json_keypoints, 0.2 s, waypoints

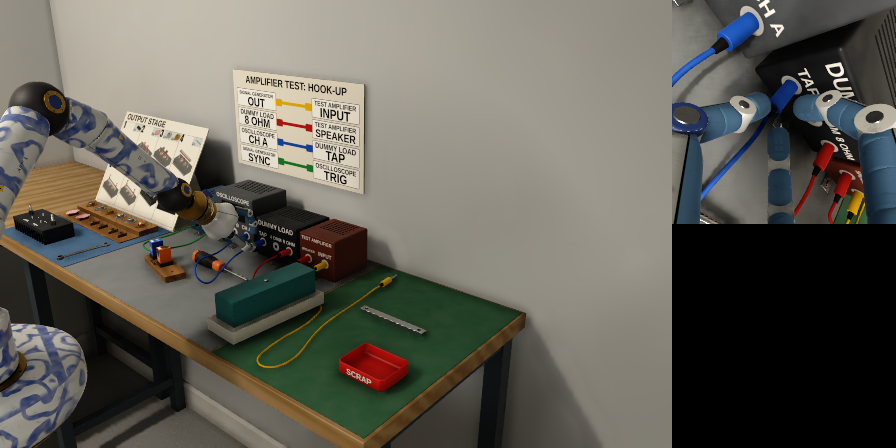R 681 300 64, 75 19 -63, 52 -76 39, 21, tips 0 -20 145, 14 8 143, -19 6 145. Base. Camera 82 -1009 631, 51 79 -35, 84 -55 -1
{"arm": {"points": [590.5, 276.6, 139.0, 670.4, 315.6, 55.7, 691.9, 284.1, 71.9], "thumb": [0.0, -19.5, 145.1], "index": [14.4, 8.3, 143.4], "middle": [-19.1, 5.8, 145.1]}, "base": [0.0, 0.0, 0.000]}

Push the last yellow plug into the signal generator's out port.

{"arm": {"points": [589.5, 269.4, 176.0, 659.1, 305.7, 82.2, 684.2, 269.3, 98.7], "thumb": [0.0, -21.7, 146.1], "index": [18.6, 10.4, 145.6], "middle": [-20.1, 10.0, 146.2]}, "base": [0.1, 0.0, 0.000]}
